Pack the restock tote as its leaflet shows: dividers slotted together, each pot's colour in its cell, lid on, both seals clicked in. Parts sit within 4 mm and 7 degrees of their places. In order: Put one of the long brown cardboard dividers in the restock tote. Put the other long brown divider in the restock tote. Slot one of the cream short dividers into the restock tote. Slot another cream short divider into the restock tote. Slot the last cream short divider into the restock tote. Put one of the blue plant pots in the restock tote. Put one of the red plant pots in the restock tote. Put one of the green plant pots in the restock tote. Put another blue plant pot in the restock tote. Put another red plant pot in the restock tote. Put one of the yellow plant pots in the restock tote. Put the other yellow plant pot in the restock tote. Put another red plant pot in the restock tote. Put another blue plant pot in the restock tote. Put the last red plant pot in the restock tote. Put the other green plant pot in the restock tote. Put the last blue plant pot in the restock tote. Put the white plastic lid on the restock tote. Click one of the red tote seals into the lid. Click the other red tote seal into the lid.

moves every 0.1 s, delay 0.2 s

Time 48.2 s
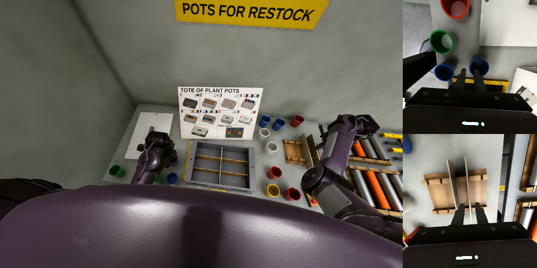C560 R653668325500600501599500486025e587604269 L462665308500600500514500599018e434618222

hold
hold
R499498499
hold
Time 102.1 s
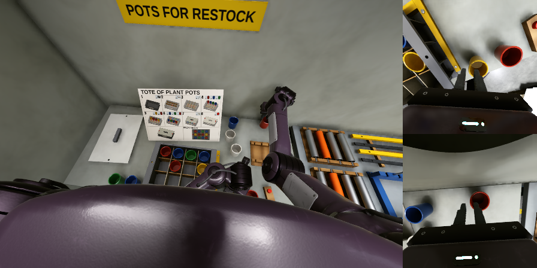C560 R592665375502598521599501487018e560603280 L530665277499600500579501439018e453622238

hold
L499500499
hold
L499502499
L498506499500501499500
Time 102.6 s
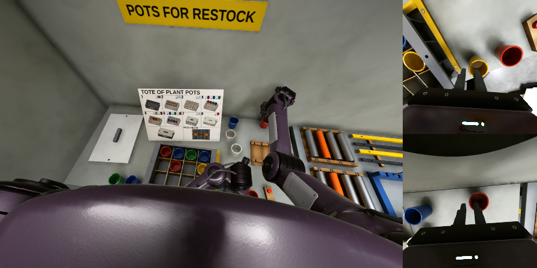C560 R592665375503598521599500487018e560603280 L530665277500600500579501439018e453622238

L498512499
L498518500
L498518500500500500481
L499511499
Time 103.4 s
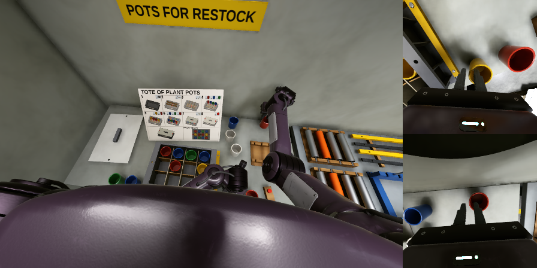C560 R592665375503598521599500487018e560603280 L530674277500600500579500438011e450622242

L498500499
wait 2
L498493499
L497484500
L493470501e505498485
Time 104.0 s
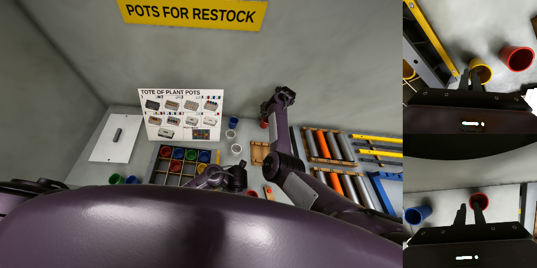C560 R592665375503598521599500487018e560603280 L530674277501600500579499439005e450622242

L486461502500499500500e505497479
L478462505500496500500e503497478
L471468508500492500500e499497480
L469477509500482500500
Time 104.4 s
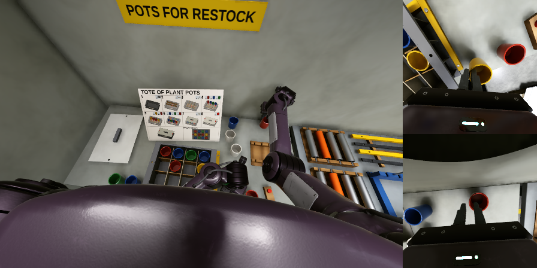C560 R592665375503598521599500487018e560603280 L527662278500600500579500439005e451622235

L469485508500473501500
L467490509500469501500
L463492510500468500500
L458495511500468500500
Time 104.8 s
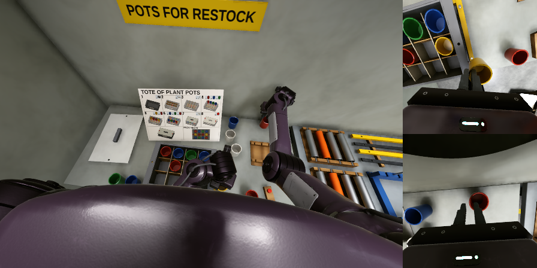C560 R592665375503598521599500487018e560603280 L514652282500600500592500461005e448620228

L455497512500468500500
L453499513500468501500
L452501513501469501500
L451502513501469500500
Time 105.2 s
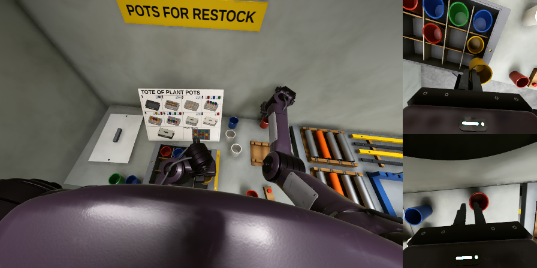C560 R593665375503598521599500487018e560603280 L496649287501600500600499510005e441619221

L451503514500468500500
L452503514500468501500
L452503513500469501500
L453503513500470500500
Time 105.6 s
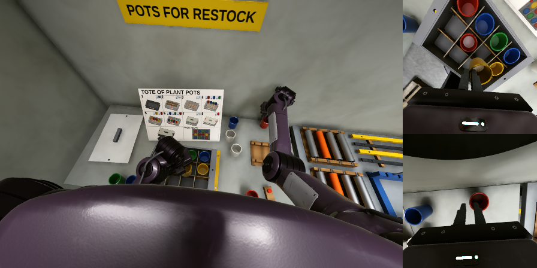C560 R593665375503598521599500487018e561603280 L475650294501600500583500555005e439615214

L457503512500472500500
L468502509501479501500
L480501506501487501500
L491501503500494500500
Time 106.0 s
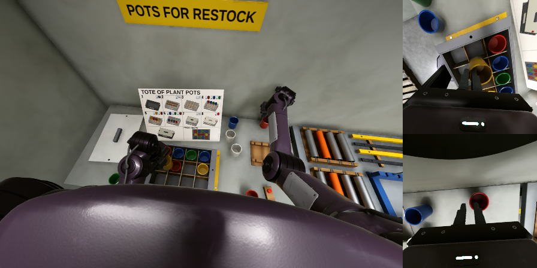C560 R593665375503598521599500487018e561603280 L455652300501600499550500587005e445615211

L498500500
hold
hold
hold
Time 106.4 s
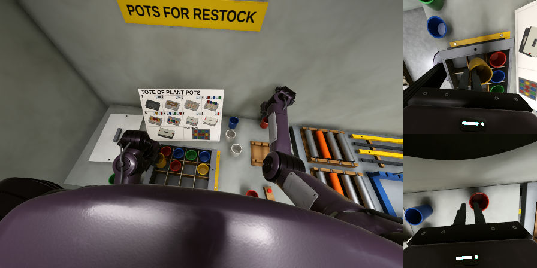C560 R593665375503598521599500487018e561603280 L449652301500600500539500592005e446615212

hold
R500504499 L500506500501500500500
R501509500 L500514500502500500500
R500515501 L500525500
R499517500501500500482 L500533499502500500500
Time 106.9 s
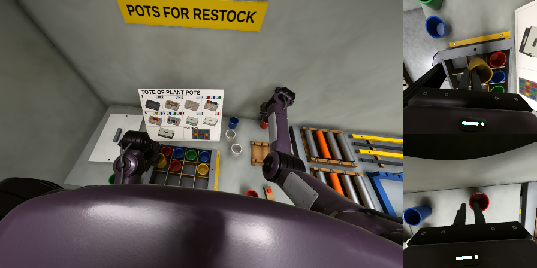C560 R593667375503598521599500487018e561603281 L449655302500600501539499592005e445615211

R499514499 L500535499
R500508499 L500532499501500500512
R500502499500500500500 L500521499
L500510499
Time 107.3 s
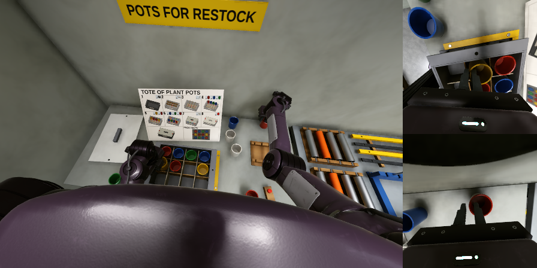C560 R593673376503598522599500487017e561602281 L450669302500600502539498592005e444614210

hold
hold
hold
hold
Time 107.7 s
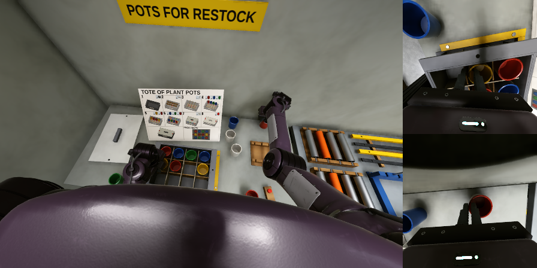C560 R593674376503598522599500487006e561602282 L450673302500600503539498592017e443614210

hold
hold
hold
Le497502503
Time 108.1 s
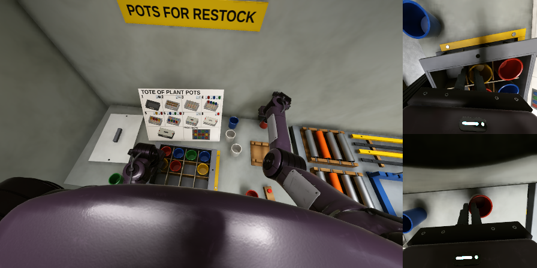C560 R593674376503598522599500487006e561602282 L450673302500600503539498592017e443614210

Le494502503
Le492502504
Le492501505
Le492502506
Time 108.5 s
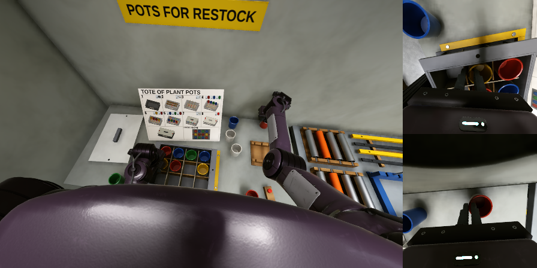C560 R593673376503598522599500487006e561602282 L450673302500600503539498592017e442614210

R500495498 L499494499
R499487498 L498486499e492501505
R495474496 L491476496500497500500e492499502
R489463491 L480467493499492500500
